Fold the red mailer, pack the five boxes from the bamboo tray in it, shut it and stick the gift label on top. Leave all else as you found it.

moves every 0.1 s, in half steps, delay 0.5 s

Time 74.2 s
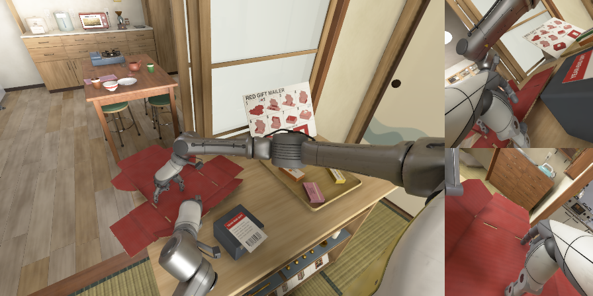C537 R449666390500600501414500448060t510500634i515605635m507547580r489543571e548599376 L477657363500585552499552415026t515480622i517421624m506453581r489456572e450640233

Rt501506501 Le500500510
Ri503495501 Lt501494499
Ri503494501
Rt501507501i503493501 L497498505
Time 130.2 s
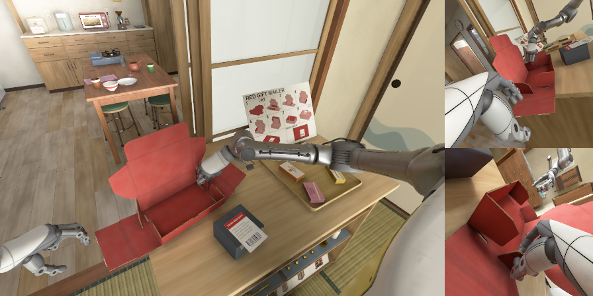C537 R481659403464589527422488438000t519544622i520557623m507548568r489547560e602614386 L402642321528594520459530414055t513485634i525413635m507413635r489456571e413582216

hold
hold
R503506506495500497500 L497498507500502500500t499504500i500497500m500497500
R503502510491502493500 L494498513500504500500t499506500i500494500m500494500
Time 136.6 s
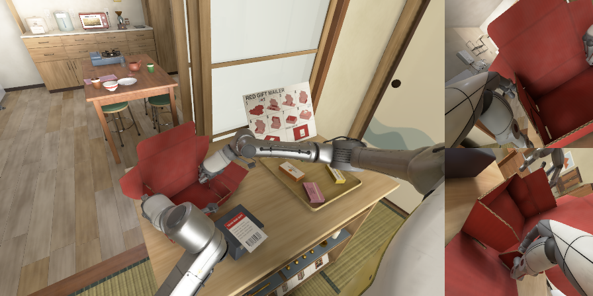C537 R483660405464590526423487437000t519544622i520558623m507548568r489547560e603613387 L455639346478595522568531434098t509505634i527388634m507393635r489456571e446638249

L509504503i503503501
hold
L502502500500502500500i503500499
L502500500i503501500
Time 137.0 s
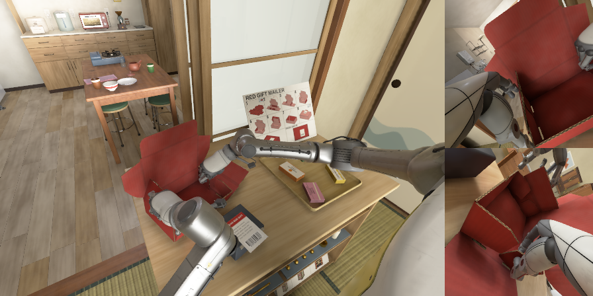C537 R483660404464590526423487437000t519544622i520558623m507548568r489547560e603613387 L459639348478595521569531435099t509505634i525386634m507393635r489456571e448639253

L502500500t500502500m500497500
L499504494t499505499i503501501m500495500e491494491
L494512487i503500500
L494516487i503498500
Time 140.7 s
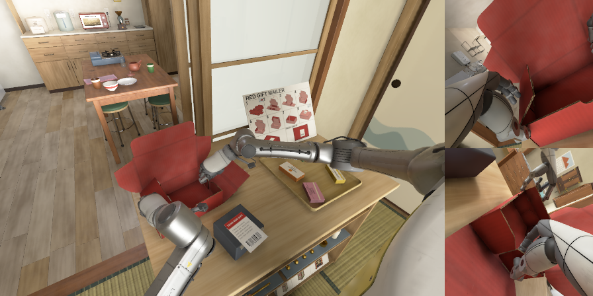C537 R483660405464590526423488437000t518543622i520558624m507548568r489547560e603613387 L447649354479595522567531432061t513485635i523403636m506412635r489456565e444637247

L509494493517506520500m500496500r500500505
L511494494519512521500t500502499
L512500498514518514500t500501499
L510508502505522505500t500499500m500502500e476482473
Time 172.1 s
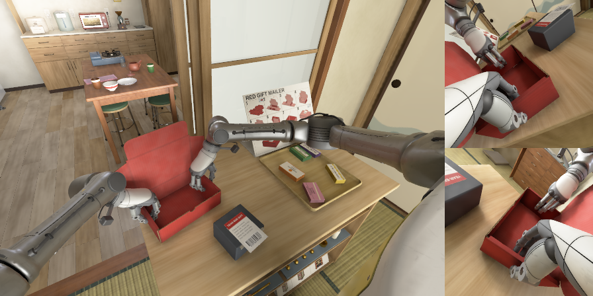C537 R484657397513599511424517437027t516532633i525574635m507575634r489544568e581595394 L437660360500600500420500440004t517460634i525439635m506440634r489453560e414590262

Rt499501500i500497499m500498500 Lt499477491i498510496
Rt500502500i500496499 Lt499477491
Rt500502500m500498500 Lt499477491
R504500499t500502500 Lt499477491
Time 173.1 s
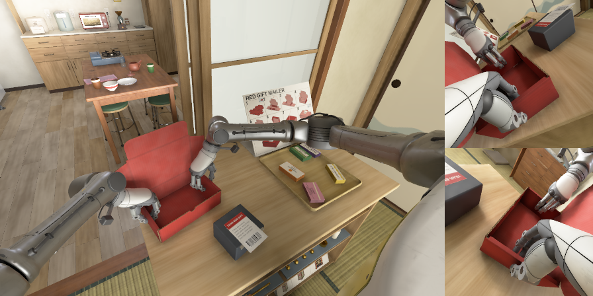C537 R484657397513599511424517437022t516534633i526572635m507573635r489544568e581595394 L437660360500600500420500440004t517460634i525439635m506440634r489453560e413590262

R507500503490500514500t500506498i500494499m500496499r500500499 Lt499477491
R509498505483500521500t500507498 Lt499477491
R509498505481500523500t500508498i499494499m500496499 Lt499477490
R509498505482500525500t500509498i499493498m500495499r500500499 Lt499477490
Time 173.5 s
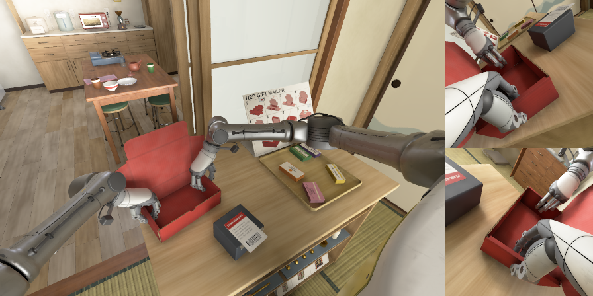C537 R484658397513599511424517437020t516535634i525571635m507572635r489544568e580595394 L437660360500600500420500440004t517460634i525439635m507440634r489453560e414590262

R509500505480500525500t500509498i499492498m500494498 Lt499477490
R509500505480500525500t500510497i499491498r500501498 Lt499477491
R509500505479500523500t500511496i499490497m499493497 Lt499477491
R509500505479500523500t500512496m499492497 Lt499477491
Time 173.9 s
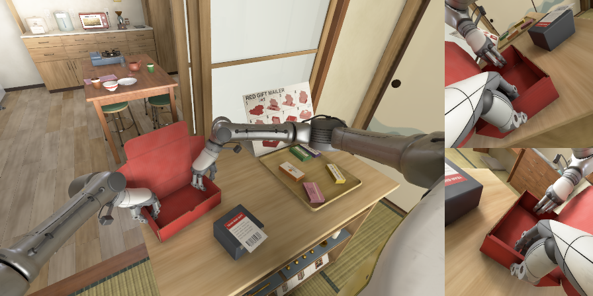C537 R485658397506600505423507436018t516536633i526570635m507570635r489544567e584597393 L437660360500600500420500440004t517460634i525439635m507440634r489453560e414590262

R509500505480500525500t500512496i498489497m499491497r500500499 Lt499477490
R507500503487500518500t500513496i498488497 Lt499477490
R502502498502500498500t500514495i498488496m500491496r500500499 Lt499477490
R497502496515500481500t500514496i498487496m500490496 Lt499477491
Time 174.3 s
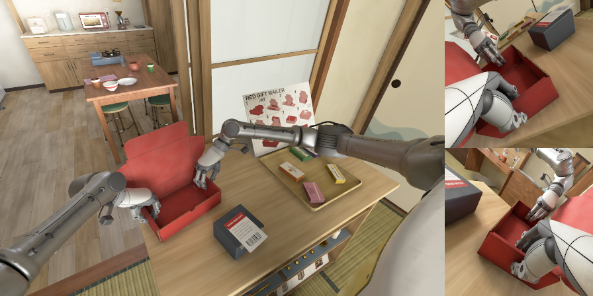C537 R485658398488599491424485437015t517538633i526569636m507570635r489544566e590603392 L437660360500600500420500440004t517460634i525439635m507440634r489453560e414590262

R497502494522500474500t500515495m500489496r500500499 Lt499477491
R497504494524500472500t500517494i498487496m499489496e472462516 Lt499477491
R497508496524500470500t500519493r500501499 Lt499477491
R499510496520500475500t501520492i498487496r500501499 Lt499477491
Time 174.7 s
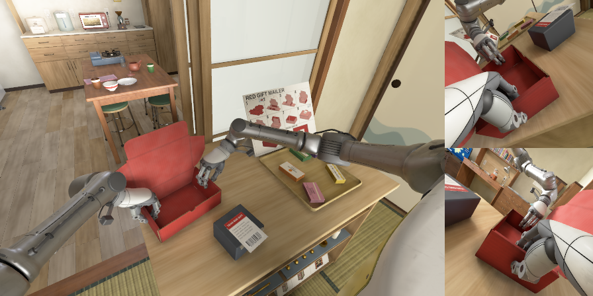C537 R486658398473594478428466440013t517540632i526569636m506569635r489545564e593609389 L437660360500600500420500440004t517460634i525439635m507440634r489453560e413590262

R502510498512500484500t501522491m500490496r500501499 Lt499478491m499511494
Rt501524490r500500499 Lt499478491
Rt501526489i498488496r500500499 Lt499478491
Rt502527488i498487495 Lt498478491
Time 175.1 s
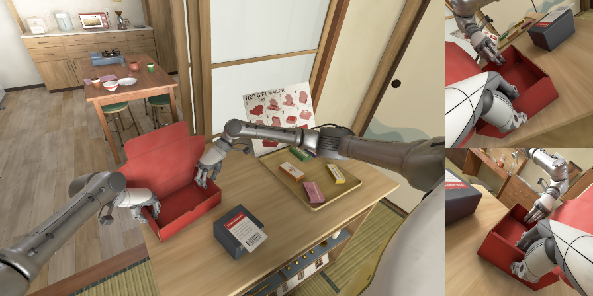C537 R485657398488599491424485437013t517539633i525568635m507568634r489545563e590603392 L437660360500600500420500440004t517460634i525439635m507440634r489453560e414590263

R507512503t501517494i499492498m500494498 Lt498478491
R509512503t500503499i500499500m500499500 Lt498478491
R509512503t500499500i500500501m500500501r500500501 Lt498478491
Rt500499500i500501500m500501500 Lt498478491
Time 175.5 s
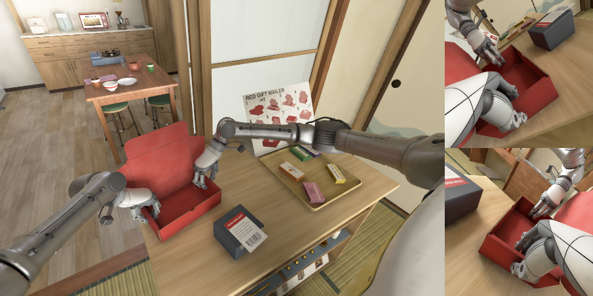C537 R485657397499600499423499436013t516537633i525566635m506567633r489546562e586599393 L437660360500600500420500440004t517460634i525439635m506440634r489453560e414590263

R506510501505500495500t500498500 Lt498478491
R502504500510500488500i500499499m500500499 Lt498478491
R500500498514500484500t500497500i499499499m500500499 Lt498478491
R497498494517500481500 Lt498478491
R497496494516500483500 Lt498478491
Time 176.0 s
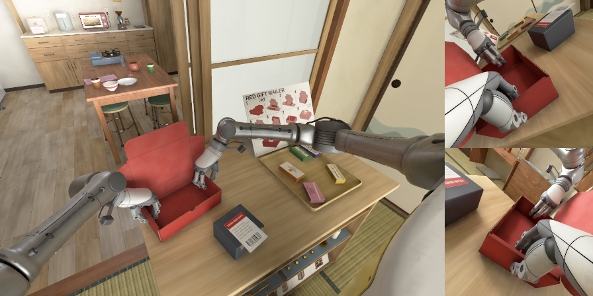C537 R485658398499600499423499436016t516537633i525569636m506569634r489546561e587599393 L437660360500600500420500440004t517459634i525439635m506440634r489453560e414590263

R499498496508500489500m500499500 Lt498478491
R502498500503500495500i500498500m500499501 Lt498478491
Lt498478491
Rm499499501 Lt498478491
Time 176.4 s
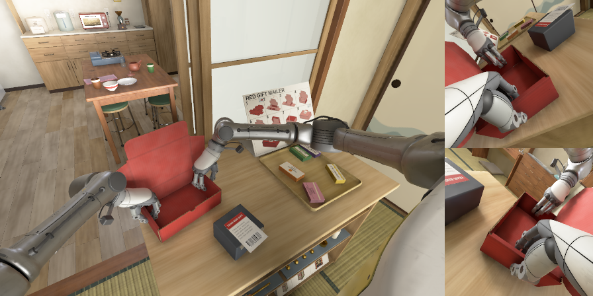C537 R485658398505600504423507436020t516535633i526571635m507571633r489546562e584597393 L437660360500600500420500440004t517459634i525439635m506440634r489453560e414590263

Rt500499501i501501500m500504502r500497509 Lt498478491
Rt500502501 Lt498478491
R504498499m501503501 Lt498478491
Rt501504500 Lt498478491
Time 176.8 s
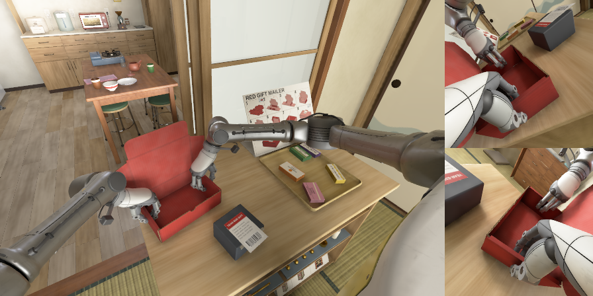C537 R485658397513598511424517437022t516533633i525571635m507571633r489546562e580595394 L437660360500600500420500440004t517460634i525439635m506440634r489453560e414590263

Rt501504500 Lt497478491
Rt501504500i499500500 Lt497478491
Rt500503499i499498500m500497499 Lt497478491
Rt501514495i499492498m499491497r500501498 Lt497478491
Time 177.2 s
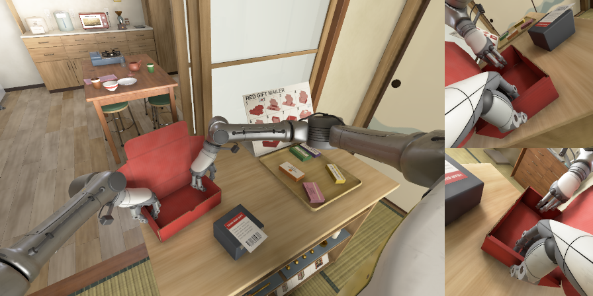C537 R485658397513598511424517437024t516533634i526572635m506574635r489543569e581595394 L437660360500600500420500440004t517460634i525439635m506440634r489453560e414590263

Rt502524490i499486496m499486495r500500497 Lt497478491
Rt503528487i498484495m499486494r500500497 Lt497478491
Rt503527488m500486495r500500497 Lt497478491
Rt502527488r500500497 Lt497478491
Rt502527488r500500497 Lt497478491
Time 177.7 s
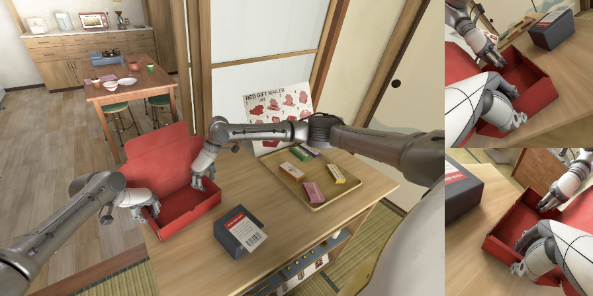C537 R485658397513598511424517437022t516537635i525574635m507575636r489543571e581595394 L437660360500600500420500440004t517460634i525439635m506440634r489453560e414589262

Rt502527488r500500497 Lt497478491
R502498500496500503500t502527488r500501497 Lt497478491
R504498501490500512500t502527488r500501497 Lt497478491
R507498503483500521500t502527488r500501497 Lt497478491
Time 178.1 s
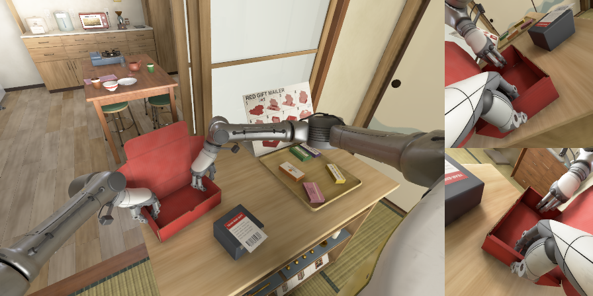C537 R485658397513599511424517437016t517539633i525571635m507572635r489543568e581595394 L437660360500600500420500440004t517460634i525439635m506440634r489453560e414589262

R509498505480500525500t502526489m499488495r500501498 Lt497478491
R509498505480500525500t501525489i499487496 Lt497478491
R509498503480500525500t501524489r500502499 Lt497478491
R507498503478500526500t501524490 Lt497477490
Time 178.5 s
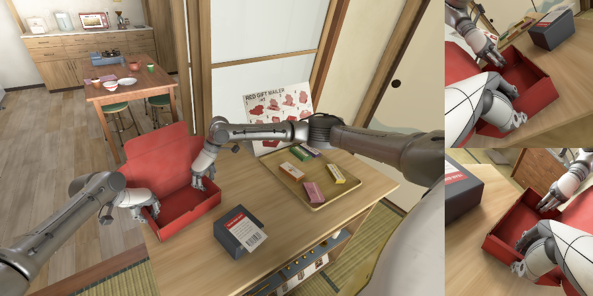C537 R485658397511599509424514437015t517539633i525570635m507571635r489544563e582596394 L437660360500600500420500440004t517460634i525439635m506440634r489453560e413589262

R507500503478500526500t500523490 Lt497477490
R507500503478500526500t500522490 Lt497477490
R509500503480500525500t500522491m499488495 Lt497477491
R506500501485500519500t500521491e503516491 Lt497477491
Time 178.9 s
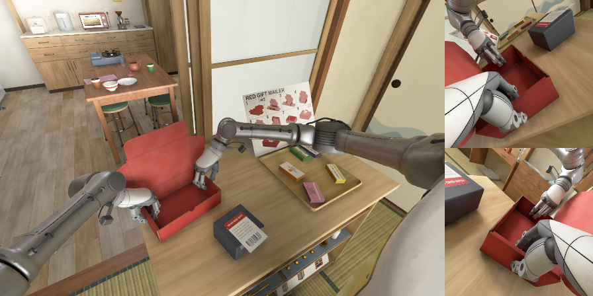C537 R486658398494600495424492436012t517541633i525570635m507570634r489545561e589602392 L437660360500600500420500440004t517460634i525439635m506440634r489453560e414589262

R502500498502500498500t499520491i498486495 Lt496477491
R497498496517500479500t499520491i498485495 Lt496477491
R495498493524500472500t499520491 Lt496477491i498509497
R497502492526500470500t499520491 Lt496477491
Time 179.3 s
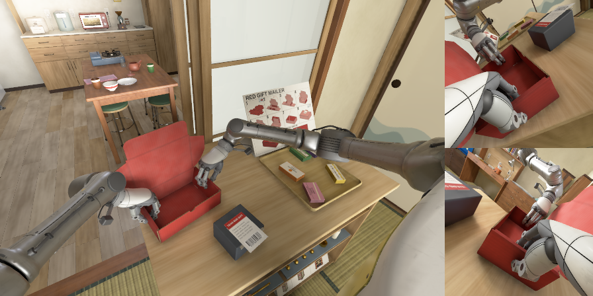C537 R486658398479596482426472438011t517543632i526570635m507570635r489547560e592607390 L437660360500600500420500440004t517460634i525439635m506440633r489453560e414589262

R497504494526500470500t499521491i498487496 Lt496477491
R497506496522500474500t499522491m500490496 Lt496477491i499509496
R502506498514500484500t499522490 Lt496477491
Rt499524490i498489497 Lt496477491
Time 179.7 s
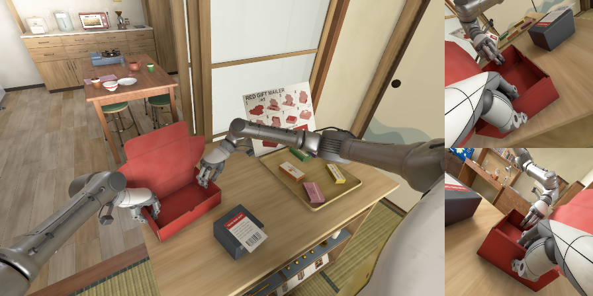C537 R486658398478596481427471438011t518543632i526570635m506570635r489547560e593606391 L437660360500600500420500440004t517460634i525439635m506440633r489453560e413590262

Rt499524489m500492497 Lt496477490
Rt499524490 Lt496477491
R506508501496500503500t499524489 Lt497473488i498511495m500513493
R507506503490500514500t499524490 Lt497473488i498512495
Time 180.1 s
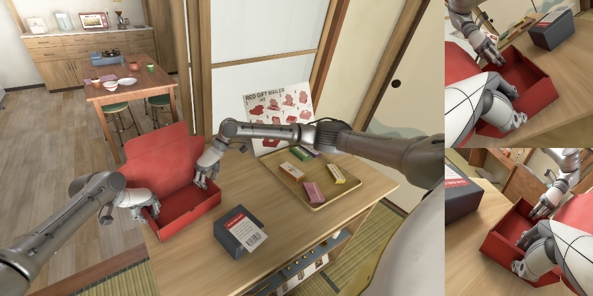C537 R486658398497600498424496435011t517541633i526568634m506568633r489547560e587599393 L437660360500600500420500440004t517460634i525439635m506440633r489453560e414590263

R509504505483502523500t499524489m499492498 Lt497472488
R511502506478502526500t498524489 Lt497472488
R509502505476500528500t498523489 Lt497472488
R507500503476500528500t498522491m500490496 Lt497472487
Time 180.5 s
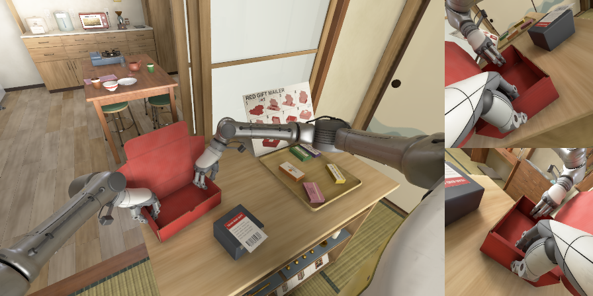C537 R485658398499600500424499435011t517541633i525568634m507568633r489547560e587598394 L437660360500600500420500440004t517460634i525439635m506440633r489453560e414590263

R506498501481500523500t497521490i498487495 Lt497472487
R504496501490500514500t497520491m500489495 Lt497472488
Rt497520491 Lt497472488
Rt496519492 Lt497473488
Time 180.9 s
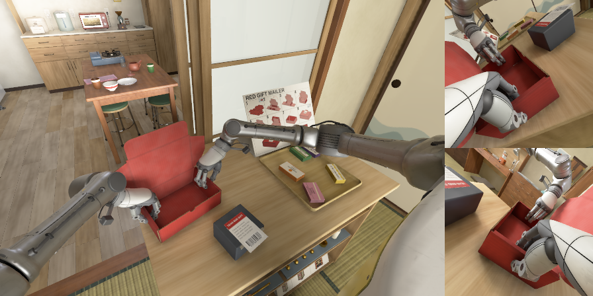C537 R486658398486598489424482437011t517542632i525569635m507569634r489547560e591603392 L437660360500600500420500440004t517460634i526439634m507440633r489453560e414590262

Rt496519492i499486495 Lt497472488
Rt496519492 Lt497472488
Rt496519492 Lt497472488
Rt496519492 Lt497472488
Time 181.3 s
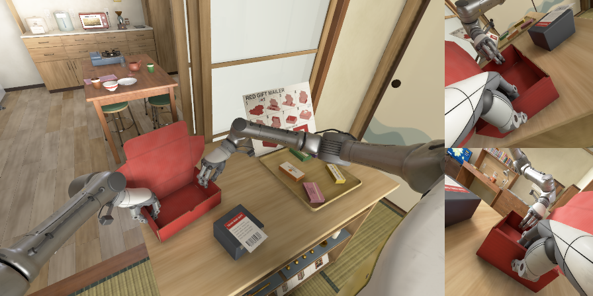C537 R486658398472593477429463440011t518543632i525570635m507570635r489547560e594609389 L437660360500600500420500440003t517460634i526439634m507440633r489453560e413590262

Rt496519492 Lt497472488
R501496496t496519492 Lt497472488
Rt495519492m499488494 Lt497472488
Rt495519492 Lt497472488
Rt495519492 Lt497472488
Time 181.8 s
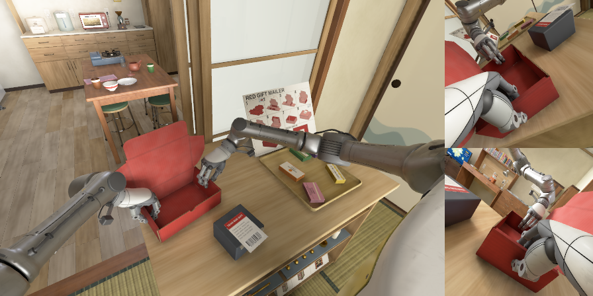C537 R486658398472593477429463440010t518543632i526570635m507570635r489547560e593609389 L437660360500600500420500440004t517460634i526439634m507440633r489453560e413590262

Rt495519492m499489495 Lt497472488
Rt495518492 Lt497472488
Rt495518492 Lt497472488
R502498498502500498500t497511496i499492498m500493497 Lt497472488
R497498494512500486500t499502500i500499500m500499500e488476512 Lt497472488
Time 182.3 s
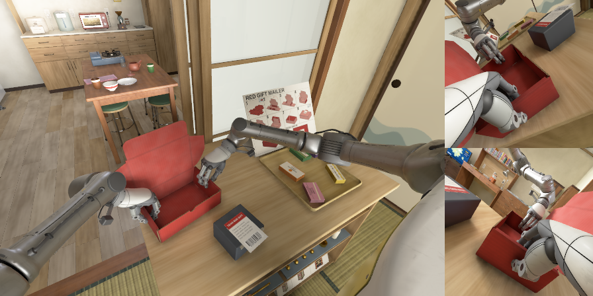C537 R486657398472593477429463440010t518543632i526569635m507570635r489547560e594609389 L437660360500600500420500440004t517460634i526439634m507440633r489453560e413590262

R495498493519500477500t500499500i500501500m500501500 Lt497472488
R495498493522500474500 Lt497472488
R495502493521500477500t500501499i500502500m500502500 Lt497472488
R495504495519500479500t500501499 Lt497472488
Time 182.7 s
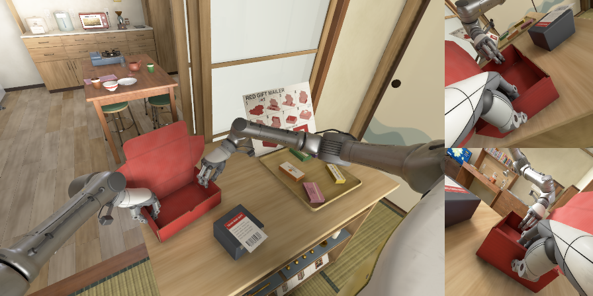C537 R486657398472593477429463440010t518543632i526569635m507569634r489547560e594609389 L437660360500600500420500440004t517460634i526439634m507440633r489453560e413590262

R497504494519500479500t500499499i500504500m500504500 Lt497472488
R497504494519500477500 Lt497472488
R497504494517500481500i500503500m500503500 Lt498472488
R499502496510500488500 Lt498472488
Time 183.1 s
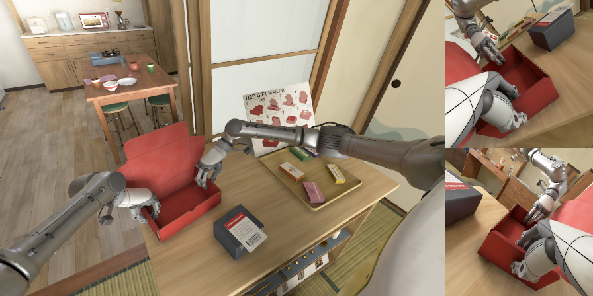C537 R486658398489599490424485436016t517539633i526571635m507571635r489547560e590601393 L437660360500600500420500440004t517460634i526440634m507440633r489453560e413590262

Lt498472488
R502498500t500502500 Lt498472487
Lt498472487
Rt499501500i499497499m500497499r500497510 Lt498472488
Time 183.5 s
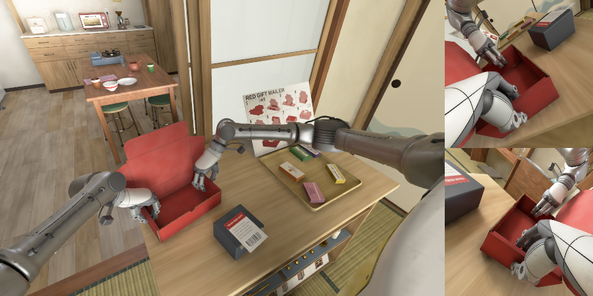C537 R485659397502600501423503436022t517537632i527575635m507575635r489547560e586598394 L437660360500600500420500440004t517460634i526440634m507440633r489453560e413590262

Rt500512496i498491498m499492497r500497508 Lt498472488
Rt502522492i498486497m499486496r500499503 Lt498472488
Rt502523490r500500497 Lt498472487
Rt502523491i499490498 Lt498472488
Rt502523490m500491497r500501497 Lt498472488
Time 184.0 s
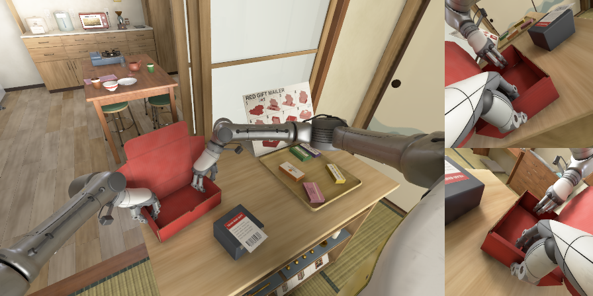C537 R485659397506600505424507436023t516537632i527576635m507576635r489547560e584596394 L437660360500600500420500440003t517460634i526439634m507440633r489453560e413590262

Rt501523490i498490497m500491497r500501497 Lt498472488
Rt502524490i498489497m500490497 Lt498472488
R502498498499500504500t501524490r500501498 Lt498472488
R504498499492500511500t501524490i499489497 Lt498472487
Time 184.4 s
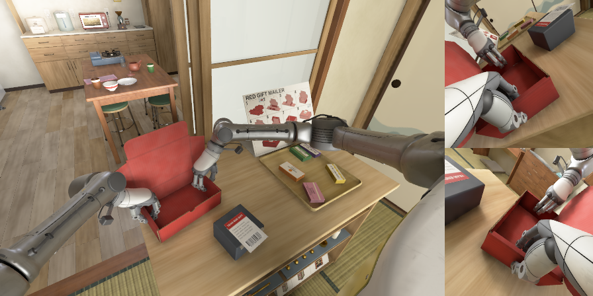C537 R485659397506600505424507436014t517540632i525570634m506570633r489544565e584596394 L437660360500600500420500440004t517460634i526440634m507440633r489453560e413590262

R506498501484500517500t501524490r500501498 Lt498472488i498511496
R507500503483500521500t501524490 Lt498472488
R507500503483500521500t501523490m499490496 Lt498472488
R507498503483500521500t500522490 Lt498471487
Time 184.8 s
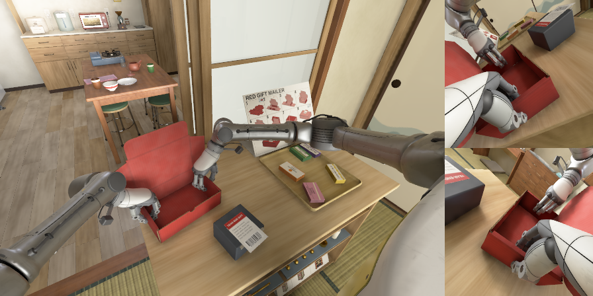C537 R485659397505600504424507436013t517540632i525569634m507569634r489545562e585597394 L437660360500600500420500440004t517460634i526440634m507440633r489453560e413590262

R507500503481500521500t500521491 Lt498471487
R507500503481502523500t500521491 Lt498472487
R507500503485502519500t500521491e505518491 Lt498472487
R504500501489500510500t499521491 Lt498472487
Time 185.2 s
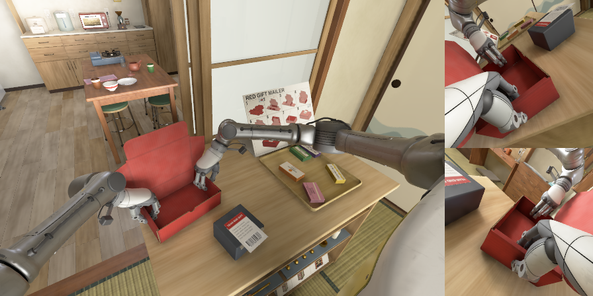C537 R486659398495600496424494436010t517543632i525569634m507569634r489546560e588600393 L437660360500600500420500440004t517460634i526440635m507441633r489453560e413590262

Rt499521491 Lt498472487
Rt499521491 Lt498472487
Rt499521491 Lt498472487
Rt499521491 Lt498472487
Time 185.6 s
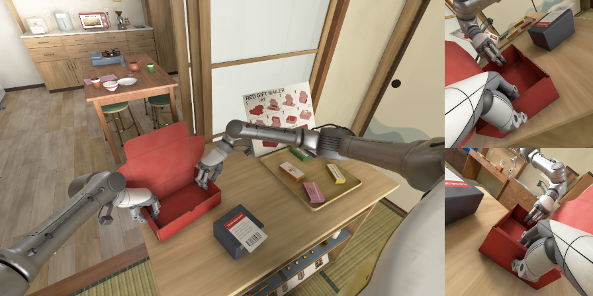C537 R486659398481597484426475437009t518543632i525568634m506568634r489547560e592605391 L437660360500600500420500440004t517460634i526440635m507441633r489453560e413590262

Rt498521491 Lt498472487
R502500498502502498500t498521491 Lt498472487
R500500498508502489500t498521491 Lt498472487
R499502496513500482500t498520491 Lt498472488
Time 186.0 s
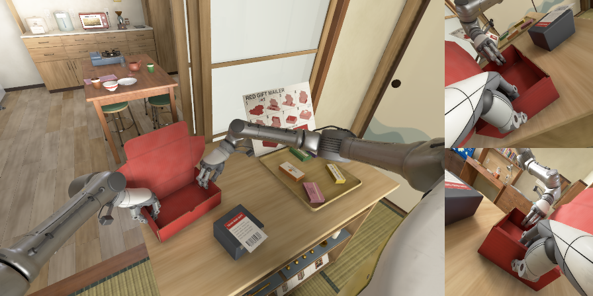C537 R486659398477595481428470438009t518543632i525569635m506568634r489547561e593606391 L437660360500600500420500440004t517460634i526440635m507441633r489453560e414590262

R497502494517500477500t498522490i499487496m500488495 Lt498472488
R497504494519500477500t498522490 Lt498472488i497511495
R497504494519500477500t498523490i499488497 Lt499472487
R499506496515500481500t498523489 Lt499472487
R502506498508500489500t498524489i498489497m500489497 Lt499472488
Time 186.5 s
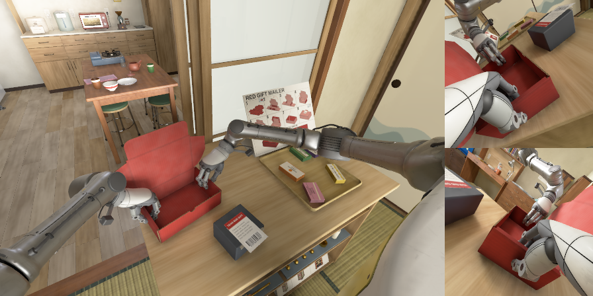C537 R486659398481597485426476437009t518544632i525569635m506569634r489546560e593605391 L437660360500600500420500440004t517460633i526440635m507441633r489453560e414590262

Rt498525488i498490497m500490497 Lt499472488
R504508499502500498500t498525488 Lt499472488
Rt497525488 Lt499472488
Rt497525488 Lt499472488
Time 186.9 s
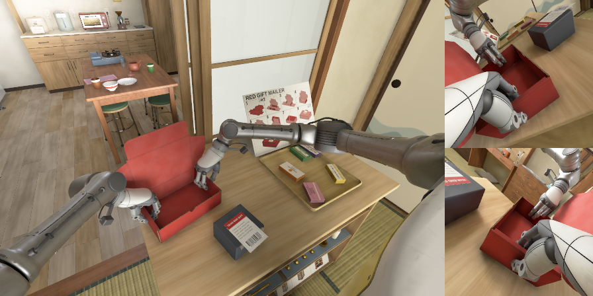C537 R486659398496600497424495436009t517542632i526567634m507567633r489546560e588599393 L437660360500600500420500440004t517460634i525440634m507440633r489453560e414590262

Rt496521491i499492498m499493498 Lt499472488
R504510499t496518493i499494499m499494499 Lt498472488
R504514499t495516494i499495499m499495499 Lt498472488
R504518499t495514494m500496499 Lt498472488
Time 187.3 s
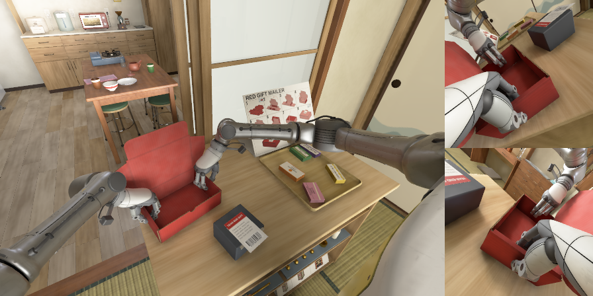C537 R486659398499600500424499436009t517542632i526567634m507567634r489546560e587598394 L437660360500600500420500440004t517460634i525439634m507440633r489453560e414590263

R504524499t494513495i500495499m500496499 Lt498472488
R504528501t494512495i500496499 Lt498472488
R506530501t500511496i499494498m500494498 Lt498472488
R508536501t500511496 Lt498472488
R509540503t501511496 Lt498472488
Rt501511497 Lt498472488
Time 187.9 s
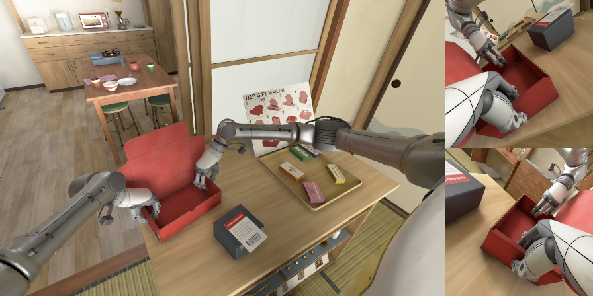C537 R486660398499600500424499435010t517542632i526568635m507568634r489546559e586598393 L437660360500600500420500440004t517460634i525439634m507440633r489453560e414590263

R510530502t501512497 Lt498472488
R508512501t501512497m499496499 Lt498472488
R508500501t501512496 Lt498472488
R506500501t501512496 Lt498472488
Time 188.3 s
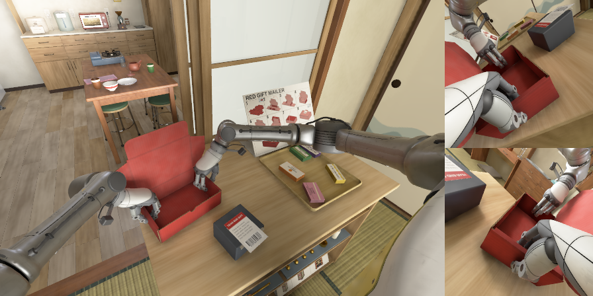C537 R485660398498600502424500435011t517540633i526567634m507567633r489546557e586599393 L437660360500600500420500440004t517460634i525439634m507440633r489453560e414590263

R506500499t501511496 Lt498472488
Rt500511496 Lt498472488
Rt500511496 Lt498472488
R506502499504502501500t500511496 Lt498472488
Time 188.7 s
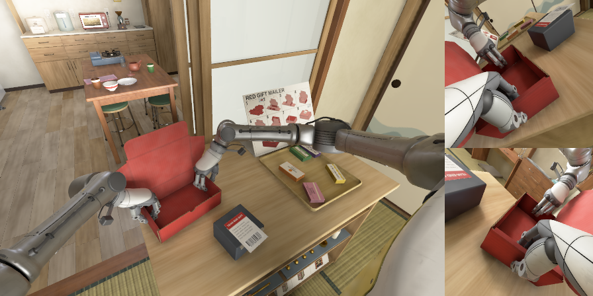C537 R485660398499600502424500435011t517540633i525568635m507567634r489547558e586599393 L437660360500600500420500440004t517460634i525439634m507440633r489453560e414590263

R506502497519502503500t500511496 Lt498472488
R505504493531504507500t500511496e527500504 Lt498472488
R505504491536504511500t500510497m500494498 Lt498472488
R507506493538504510500t500511496 Lt498472488
R505508493538502510500t500511496 Lt498472488
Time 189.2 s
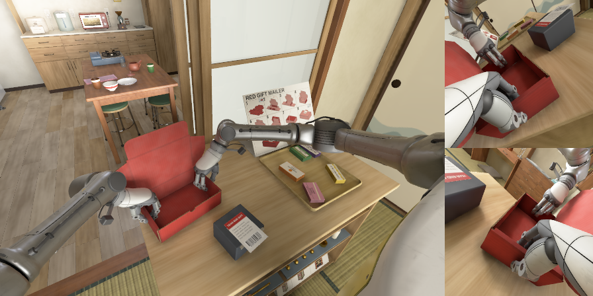C537 R486660398499600501424500435011t517541633i525568635m506568634r489546559e587598394 L437660360500600500420500440004t517460634i525439634m507440633r489453560e414590263

R505508493532502509500t500511496i499495499 Lt498472488
R503506495519502507500t500511496 Lt498472488
Rt500512496m500495498 Lt498472488
Rt500512496 Lt498472488
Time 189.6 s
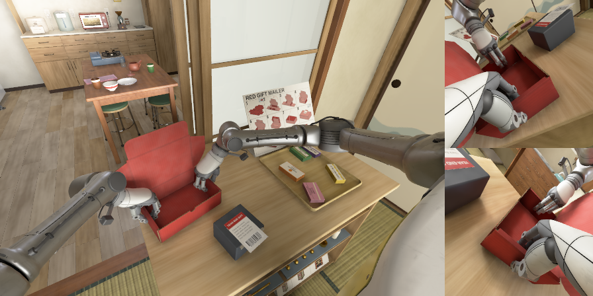C537 R486660398495598519422508438011t517540633i525568634m506568634r489546560e592598394 L437660360500600500420500440004t517460634i525439634m507440634r489453560e414590263

Rt500512496 Lt498472488i499511496
Rt501518493i499492498m500493497r500500501 Lt498472488
Rt502526488i498488496m499489495 Lt498472488
Rt502527488 Lt498472488
